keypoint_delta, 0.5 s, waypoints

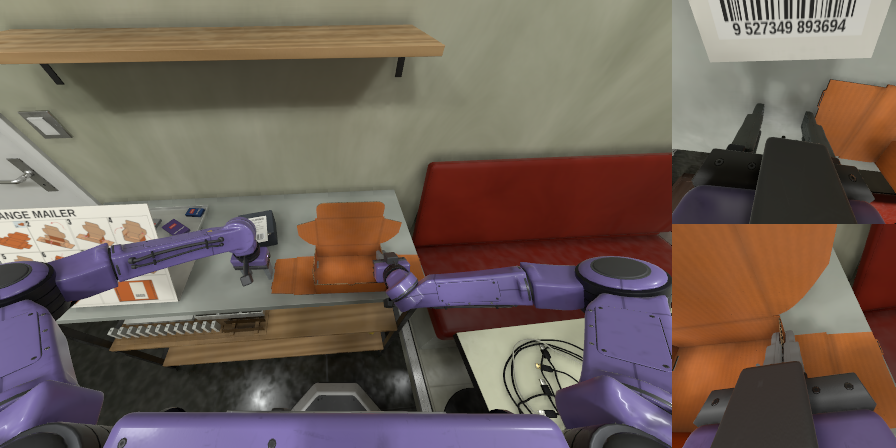R 148 621 397, -9 55 83, 99 0 11, 6. L -244 652 345, 0 100 0, 100 0 4, 55. Base. Camera 664, 0 76 65, 100 0 0

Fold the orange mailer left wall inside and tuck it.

R500505499506498503494498502 L501490501525492500516506500 B500500500
